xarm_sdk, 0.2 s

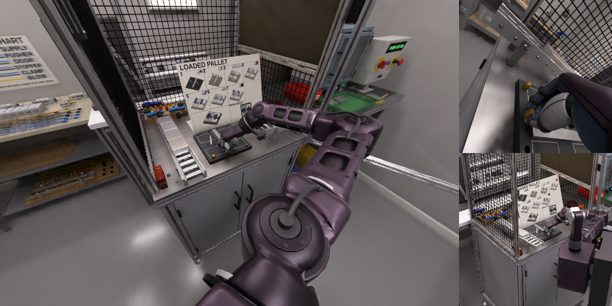R 329 -467 34, 15 11 -98, 82 54 19, 5, tips 12 30 105, 20 47 106, 5 47 105, -8 36 47, -19 35 43. Base. Head -60 43. Camera 91 -76 450, 36 -63 -68, -87 -50 0
arm.set_servo_cartesian([329.5, -467.3, 34.0, 169.1, -0.6, 123.8])
arm.set_gripper_position(53)
arm.move_thumb(12.0, 29.5, 104.8)
arm.move_index(20.4, 47.0, 105.9)
arm.move_middle(4.7, 47.2, 105.2)
arm.move_ring(-8.4, 36.3, 47.0)
arm.move_little(-18.7, 34.6, 42.6)
base.move(0.0, 0.0, 0.0)
head.move(-60.2, 43.0)

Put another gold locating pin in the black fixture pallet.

arm.set_servo_cartesian([329.4, -467.3, 34.0, 169.2, -0.6, 123.7])
arm.set_gripper_position(97)
arm.move_thumb(12.0, 26.5, 104.8)
arm.move_index(20.4, 50.0, 105.9)
arm.move_middle(4.7, 50.7, 105.3)
arm.move_ring(-8.5, 36.4, 46.7)
arm.move_little(-18.5, 34.6, 42.6)
base.move(0.1, 0.0, 0.0)
